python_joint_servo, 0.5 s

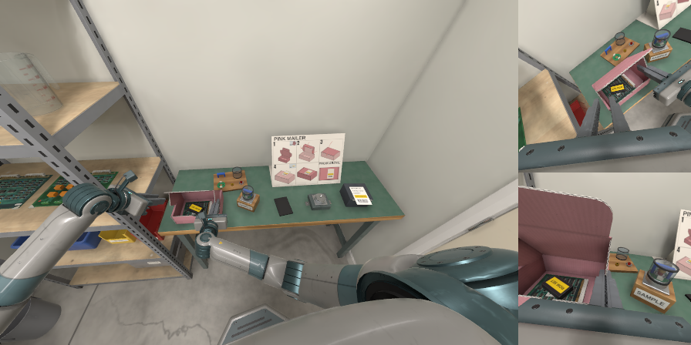R joints 17 -4 -54 80 -56 -70 80, 655 26 918, 91 -23 -34, -25 -97 0, 2. L joints 33 45 -37 118 46 -77 3, 633 235 1066, 52 -27 -81, -66 -73 -18, 23. Torso joints 910. Base. Head -18 46. Camera 131 -22 1636, 66 -22 -72, -31 -95 0
right.servo_j([0.295, -0.067, -0.940, 1.391, -0.985, -1.227, 1.392])
right.gripper.move(0.002)
left.servo_j([0.581, 0.788, -0.650, 2.067, 0.801, -1.339, 0.050])
left.gripper.move(0.023)
torso.move(0.910)
base.move(0.000, 0.000, 0.000)
head.move(-0.313, 0.804)

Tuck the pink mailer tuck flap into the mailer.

right.servo_j([0.294, -0.065, -0.937, 1.397, -0.974, -1.224, 1.388])
right.gripper.move(0.000)
left.servo_j([0.796, 0.764, -0.747, 1.989, 1.016, -1.414, -0.348])
left.gripper.move(0.052)
